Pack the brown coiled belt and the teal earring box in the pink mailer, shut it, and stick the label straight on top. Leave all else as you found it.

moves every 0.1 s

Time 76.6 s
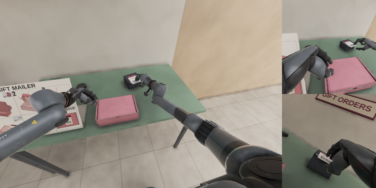C543 R495630418453573549465433565028t517525624i526569625m506569624r487540567e566601301 L438606351555581521535500406014t517469623i525438624m506438625r487460567e376574238

R495507512t500505500i500498500m500498500r500500499
R495504512t500502500r500500501
R494502511t500502500i500499500m500499500r500499500
R493500510t501506498i500497499m500497499r500500498
R496499506t500503500i500496500m500496500r500500499
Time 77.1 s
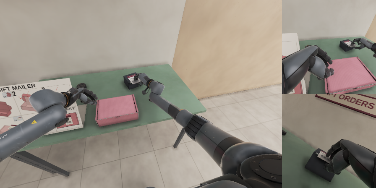C543 R491632424453573550465433565022t517529623i525567624m506567624r487540566e557599306 L438606351555581521535500406014t517469623i525438624m506438625r487460567e376574238

R499497502t500502500i500499500m500499500
R502496500t499498501m500500501r500500501
R501496499t500503500i500496500m500496500r500500501
R501497498i500496500
R500496499t500504500i500496500m500495500
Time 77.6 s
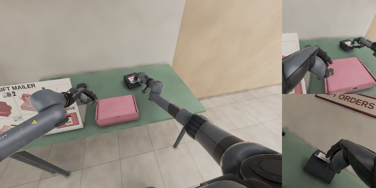C543 R491630424453573550465433565013t517532623i525562624m506562624r487540566e558598306 L438606351555581520535500406014t517469623i525438624m506438625r487460567e376574238

Rt500503500i500496500m500496500
Rt500503500i500496500
Rt500503499i500499499
Rt500501500i500499500m500498500
Rt500503500i500497500m500496500
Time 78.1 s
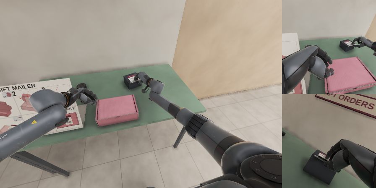C543 R491630424453573550465433565005t517537623i525558624m506557624r487540567e558598306 L438606351555581520535500406014t517469623i525438624m506438625r487460567e376574238

Rt500502501i500497501m500495500
Rt500503500i500496500m500499500
Rt500498500i500495500m500501500
Rt500503499i500499500m500497499
Rt501508498i500498499m500494498r500500498
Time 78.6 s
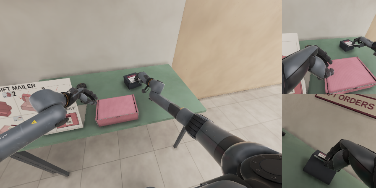C543 R491630424453573550465433565002t517536624i524554625m506556625r487540567e558598306 L438606351555581520535500406014t517469623i525438624m506438625r487460567e376574238

Rt501513496i500497498m500493497r500500497
Ri500496498
R500499500i500494498m500492496r500500497
R500487499r500500497
R501474498r500500497
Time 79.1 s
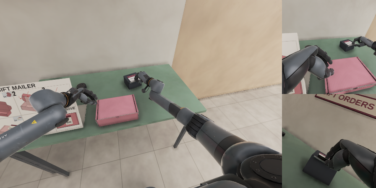C544 R492628424453573550465433565000t517541623i524554624m506555625r487540562e560597306 L438606351555581520535500406014t517469623i525438624m506438625r487460567e376574237

R502465496r500500497
R503461494
R504457491m500495498r500501497
R505458487500500500500
R499467478500502500500e529485497
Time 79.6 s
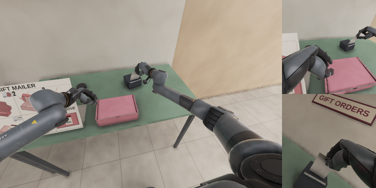C543 R493607420453573550465433565000t517541623i524554624m506553624r487541558e576587309 L438606351555581520535500406014t517469623i525438624m506438625r487460567e376574238

R490480468501504500500r500501499e519500491
R481492459502506501500e510515484
R477499455502508501500e501525481
R475502454502508501500
R475503454502508501500
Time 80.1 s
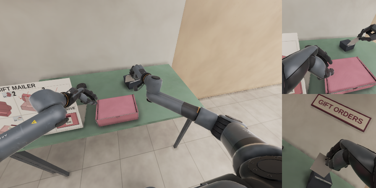C543 R484602399459572557473431567000t517541623i524554624m506553624r487542557e580595301 L438606351555581520535500406014t517469623i525438624m506438625r487460567e376574238

R476502455501508501500
R477502455501508501500e485521485
R478504458502507500500e484518487
R479505462501506500500e483517488
R482506469500504500500e486514489
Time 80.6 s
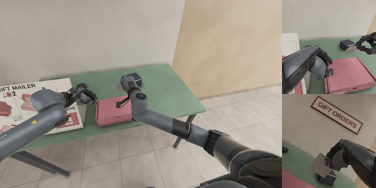C543 R472604376467570563483430569000t517541623i524554624m506553624r487542557e573607293 L438606351555581520535500406014t517469623i525438624m506438625r487460567e376574238

R485506474e489510490
R488508477e493508491
R490507480500500500500e495507493
R494504488
hold
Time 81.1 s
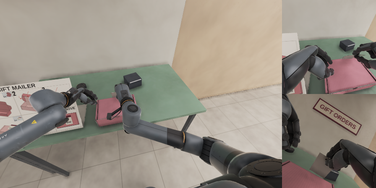C543 R466607365468570564484429569000t517541623i524554624m506553624r487542557e569611289 L438606351555581520535500406014t517469623i525438624m506438625r487460567e376574238

hold
hold
R500507502501498499500 L505503506502503503500
R500512503501496497500 L510506512503507506500
R500513503500496498500 L512508516503508507500
